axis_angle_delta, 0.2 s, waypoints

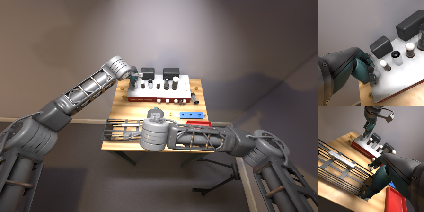R 443 29 121, 0 0 -100, 100 -1 0, 89, tips 15 -5 124, 24 98 126, 7 98 125, -10 41 66. L 712 149 102, 0 1 -100, -100 1 0, 23, tips 15 -28 124, 24 -66 126, 6 -67 125, -10 -41 61. Head 1 59. Camera 228 1 649, 51 1 -86, 2 -100 0

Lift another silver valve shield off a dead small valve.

right position: 2.9 -1.3 0.5; rotation: 1.00 0.02 0.00 3.0; gripper: 6.5; thumb: 0.0 1.3 0.0; index: 0.0 -1.1 0.0; middle: 0.0 -1.2 0.0; ring: 0.0 0.0 0.0
left position: 0.0 0.0 -0.1; gripper: 2.2; thumb: 0.0 0.1 0.0; index: 0.0 0.1 0.0; middle: 0.0 0.2 0.0; ring: 0.0 0.0 0.1
head: -0.1 -0.1
